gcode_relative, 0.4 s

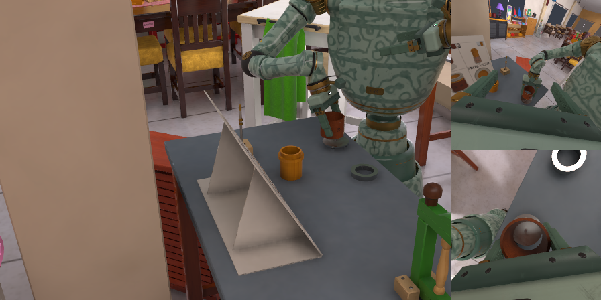R 405 -48 60, 3 40 -92, 100 -10 -1, 69. L 500 128 363, -10 -94 -31, -99 10 4, 110. Base. Camera 1813 429 751, -76 -47 -46, -50 86 -6

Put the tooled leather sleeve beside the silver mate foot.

T1 G91 G1 X-1.9 Y8.6 Z-19.9 A0.0 B0.0 C0.0 S53.9
